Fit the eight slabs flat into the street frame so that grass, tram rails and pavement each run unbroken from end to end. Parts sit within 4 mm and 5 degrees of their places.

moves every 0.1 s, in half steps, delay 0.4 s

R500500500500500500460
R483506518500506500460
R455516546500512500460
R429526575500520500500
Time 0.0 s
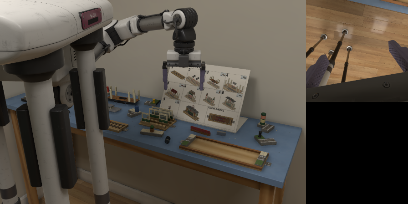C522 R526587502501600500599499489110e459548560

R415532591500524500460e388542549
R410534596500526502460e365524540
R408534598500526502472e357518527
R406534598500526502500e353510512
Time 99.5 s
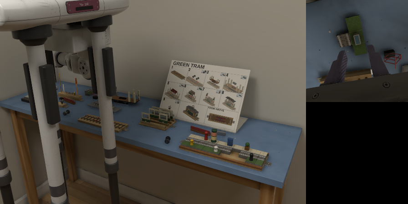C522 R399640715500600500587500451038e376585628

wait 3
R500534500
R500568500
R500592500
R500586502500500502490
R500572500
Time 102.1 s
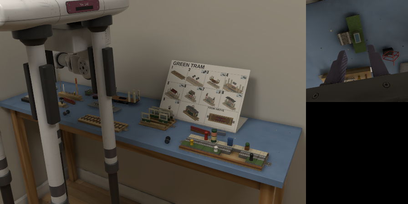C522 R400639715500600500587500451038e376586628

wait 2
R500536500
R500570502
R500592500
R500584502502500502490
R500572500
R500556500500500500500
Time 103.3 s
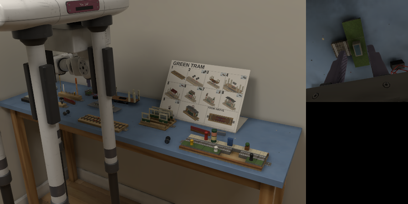C522 R399656715500600500587500451038e378596628

hold
hold
R500500500500500500472
hold
hold
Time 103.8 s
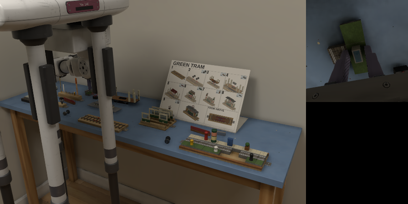C522 R399661715500600500587500451028e378598628

hold
hold
hold
hold
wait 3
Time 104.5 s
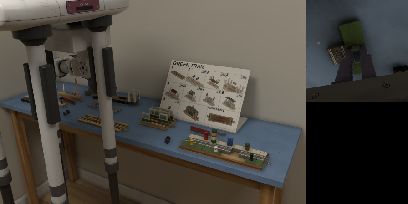C522 R399661715500600500587500451013e378598628

R500460500
R500422500
R505390495502504500500
R516390484500510500500e485448494
R540404461500514500500e478454487
R565428436498518500500e473470476
R587460415498522500500e473492474
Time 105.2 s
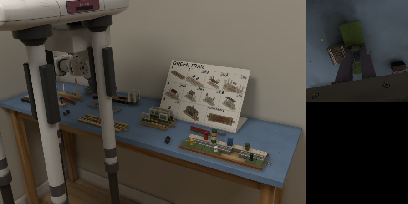C522 R399654715500600500587500451013e377595628

R596478406498524500500e479504477
R603494399498524500500e484510482
R603498399498524500500e488494486
R605502398498524500500e495480495
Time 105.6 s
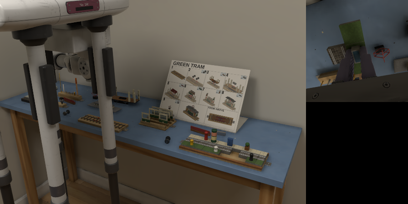C522 R405637710500600501583501445013e373587625

R603502399498524500500e500480502
R605502400498524498500e507496509
R603504399498524498500e519504521
R605500400498524500500
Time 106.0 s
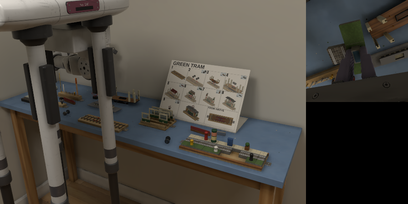C522 R424632692499600501574501432013e369587621

R605504400498522500500
R605500401498522500500
R603502399498524498500e558500550
R603500399500524500500e569494558
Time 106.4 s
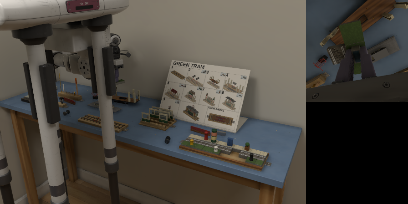C522 R446632670500600501560501420013e370585622

R601500399500524500500e584494562
R601502399498524500500e596498564
R599500399498524498500
R595498396500524498500
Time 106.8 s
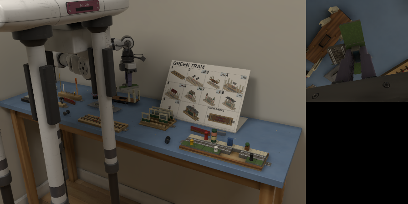C522 R467632650499600500547500411013e380586631

R594500394500524500500
R594500394500522500500
R594500394498522500500e656490528
R590500391498524500500e655486516
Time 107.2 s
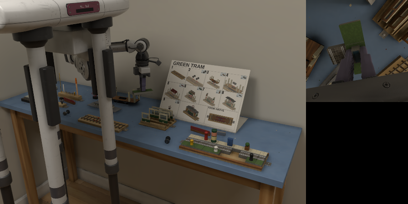C522 R487633630500600500531500405013e399584643

R588500391500524500500
R588500389500524498500
R588500389500522498500
R586498387498522498500e653494459
